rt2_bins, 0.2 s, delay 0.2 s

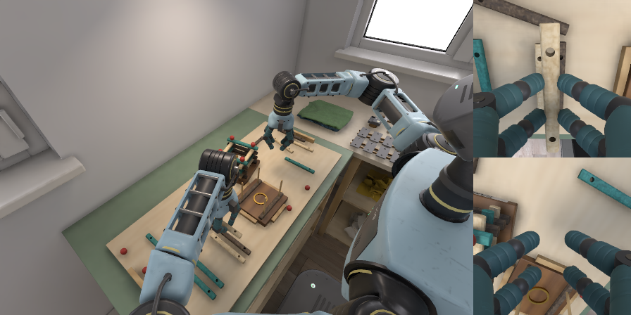R 469 -192 151, 0 1 -100, -88 -47 0, 20, tips 19 -18 131, 19 19 131, -19 18 131, -19 -18 131. L 425 153 112, 0 1 -100, 0 -100 -1, 8, tips 18 11 131, 19 -13 131, -19 -12 131, -19 12 131. Base. Camera 174 390 681, 47 -56 -69, -77 -64 -1

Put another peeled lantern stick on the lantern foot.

0 129 89 112 127 128 188 208 128 128 128 128 128 128 128 128 128 128 128 128 132 101 137 128 128 128 255 128 128 128 128 128 128 128 128 128 128 128 128 128 128 128
